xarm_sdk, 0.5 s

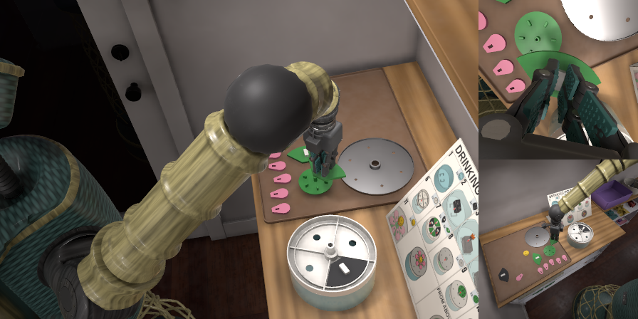R 673 -207 144, 0 1 -100, 21 -98 -1, 11. Base. Camera 90 -832 1142, 33 59 -74, 76 -63 -16
arm.set_servo_cartesian([673.0, -207.3, 143.5, -179.3, -0.3, 12.1])
arm.set_gripper_position(84)
base.move(0.0, 0.0, 0.0)

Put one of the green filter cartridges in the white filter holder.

arm.set_servo_cartesian([610.4, -316.8, 143.1, -179.4, 0.4, -4.5])
arm.set_gripper_position(2)
